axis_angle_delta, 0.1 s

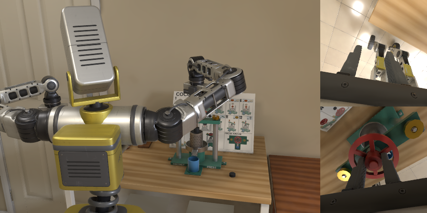R 499 -315 259, 2 0 -100, -54 -84 -1, 29. L 329 271 217, 0 -1 -100, 9 -100 1, 44. Base. Camera -911 -293 720, 95 10 -30, 9 -100 -3

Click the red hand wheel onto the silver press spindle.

right position: 0.0 -0.1 -2.1; rotation: 0.16 0.99 0.05 0.6; gripper: 2.0
left position: 0.2 -0.1 0.0; rotation: 0.69 0.42 0.59 0.1
base: 0.0 0.0 0.0
